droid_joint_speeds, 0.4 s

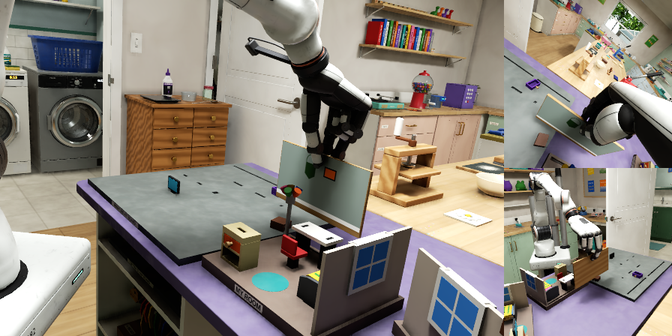R joints -20 6 104 12 39 -43, 608 273 186, 4 4 -100, 78 63 6, 1, tips 21 57 177, 33 79 178, 9 78 178, -14 60 79, -31 60 72. Torso joints 403. Base. Camera 459 -566 378, 1 97 -26, 100 1 10

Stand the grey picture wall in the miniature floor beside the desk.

[0.47, 0.02, 0.01, 0.35, 0.20, -0.75, 1.00, 0.000, 0.000, 0.000, 0.000, 0.000, 0.000, 0.000, 0.000, 0.000, 0.000, 0.000, 0.000, 0.000, 0.000, 0.000, 0.000, 0.000, 0.000, 0.000]
